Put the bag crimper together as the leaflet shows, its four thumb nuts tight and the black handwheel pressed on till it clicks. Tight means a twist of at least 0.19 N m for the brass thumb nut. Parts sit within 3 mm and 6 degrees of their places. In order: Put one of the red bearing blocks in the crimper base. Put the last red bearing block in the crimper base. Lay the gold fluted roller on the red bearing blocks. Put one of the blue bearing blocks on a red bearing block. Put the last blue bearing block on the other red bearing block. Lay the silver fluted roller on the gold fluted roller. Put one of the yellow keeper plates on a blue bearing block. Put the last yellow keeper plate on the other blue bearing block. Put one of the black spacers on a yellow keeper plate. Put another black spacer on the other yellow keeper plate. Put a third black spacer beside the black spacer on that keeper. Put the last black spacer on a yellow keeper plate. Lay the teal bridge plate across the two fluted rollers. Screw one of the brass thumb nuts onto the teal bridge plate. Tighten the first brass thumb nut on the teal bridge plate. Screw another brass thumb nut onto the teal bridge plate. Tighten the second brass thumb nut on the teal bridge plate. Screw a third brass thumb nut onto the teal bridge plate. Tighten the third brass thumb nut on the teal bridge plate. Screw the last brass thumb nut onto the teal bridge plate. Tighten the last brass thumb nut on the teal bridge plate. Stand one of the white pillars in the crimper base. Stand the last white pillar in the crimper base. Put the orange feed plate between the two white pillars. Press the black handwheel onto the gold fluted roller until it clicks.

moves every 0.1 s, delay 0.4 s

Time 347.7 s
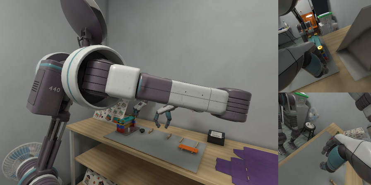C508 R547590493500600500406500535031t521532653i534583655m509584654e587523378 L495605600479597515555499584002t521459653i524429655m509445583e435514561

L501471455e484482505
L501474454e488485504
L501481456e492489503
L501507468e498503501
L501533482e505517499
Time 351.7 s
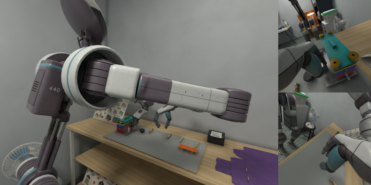C508 R547590493500600500406500535031t521532653i534583655m509584654e587523378 L495619564479597515555499584002t522459653i524429655m509444579e428519563

Rt499437484i498560483m498562485
Rt499445479i496548479m497556481
Rt501465479m497540480 Lt502488497i502511497
Rt501485487i498514490m498519488
hold
Rt501498497
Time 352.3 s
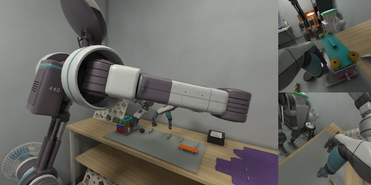C508 R547590493500600500406500535119t520480648i533639644m508632648e587523378 L495619564479597515555499584002t522459653i524429655m509444579e428519563

hold
R506503499500501500500t500503502i500496504m500496504 Lt501494498i501506498
R516509497500502500500t500507506i500493507m500493507 L500500500501500500500t499500500i500501500
R528517494500504500500t500510510i500490510m500490510 Lt500501500i500499500
R538523492500505500500t500511509i500489509m500489509
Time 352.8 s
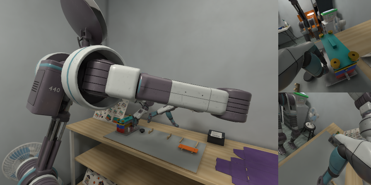C508 R547590493500600500406500535119t521456630i530659631m506660632e587523378 L495619564479597515555499584002t522459653i525429655m509444579e428519563

R544526491500506500500t500511508i500488509m500488509 Lt501501500i500499500
R545525491500506500500t500509506i500493505m500494504 Li500499500
R544526491500506499500i500495504m500495504 Lt500505500i499495500m500500501
R544525492500506499500t500504502i500497502m500497502 Lt500507500i499490499m500500502
R544526491500507499500t500500501i500499500m500499500 L500494500t499505500i498492499m500501509
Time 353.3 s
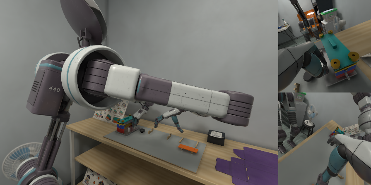C508 R562599490500600500409500542119t521468641i530646643m506647644e586526374 L495619564479596516555498584005t522461653i525427656m509444579e428519563

R544527491500507499500t500498498i500494502m500497501 L500483500t500501500i499496500m500501506
R536527492500505499500t500495496i500499501m500499501 L500469500m500501509e494482504
R523525495500503499500t500500499 L500459500t500498500m500500506e493476504
R511518498t500504502i500502499 L495455502499498499500m500500506e485475506
Rt500513506i500494502m500496501 L487457505498495498500e473478509
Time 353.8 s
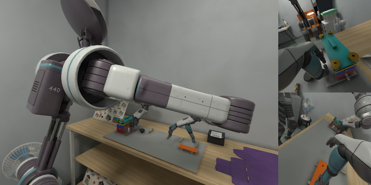C508 R588615485499600500415500553119t521474645i530639647m506641648e585531372 L495614565479596516555498584014t522467653i523418655m509445586e427517564

Rt500499500i500501500m500499500 L474466510497490496500e458483512
Rt500499499 L464475515497486494500e443488512
Rt500496499i500503499m500502500 L457482519496483492500e433493510
L455486519496482491500e429496506
Rm500501500 L455488518496481492500e430498502
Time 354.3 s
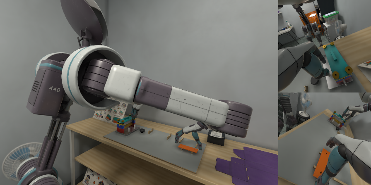C508 R593621484500600500416500554119t521480647i530637649m506638649e584534373 L490595566482597513549497587012t522465653i523419655m509446592e415505568

L456487518496482492500e431499498
L460489516496484492500e441500496
L469491513497488494500
L481494508498492496500
L492498503
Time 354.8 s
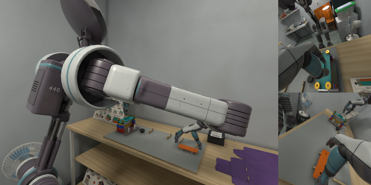C508 R592620484500600500416500554119t521476646i530640648m506640649e584534373 L468587575494600504518497598012t522465653i523419655m509446592e379503570

hold
R501501500
hold
R500502499
R500505499
